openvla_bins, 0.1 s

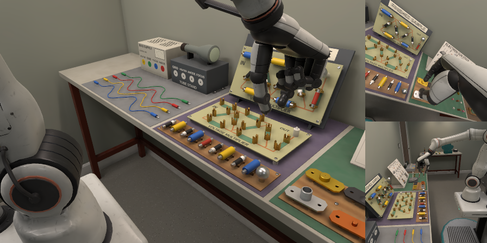R 195 -40 590, 5 88 48, 86 -28 43, 13, tips 22 41 175, 23 89 176, 9 62 103, -14 57 92, -30 56 83. Base. Camera 483, -5 -87 -49

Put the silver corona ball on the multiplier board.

129 126 132 128 128 128 52 128 128 128 128 128 128 128 128 128 128 128 128 128 128 128 128 128 128
